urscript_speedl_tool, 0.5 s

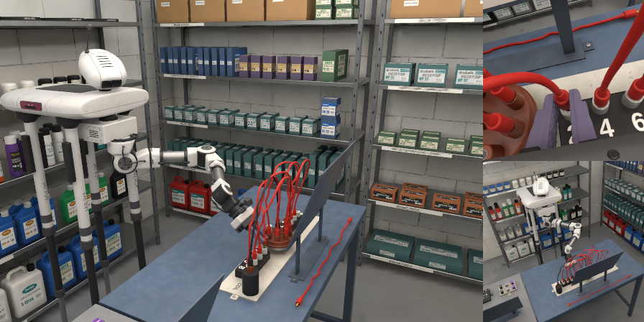R 72 737 1319, 68 64 -37, -47 0 -88, 15. Base. Camera 835, 0 31 95, 100 1 0

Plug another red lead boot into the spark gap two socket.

speedl(in_tool([-0.010, 0.000, 0.010, 0.00, 0.00, 0.00]), a=5)
rq_move(254)
set_base([0.000, 0.000, 0.000])
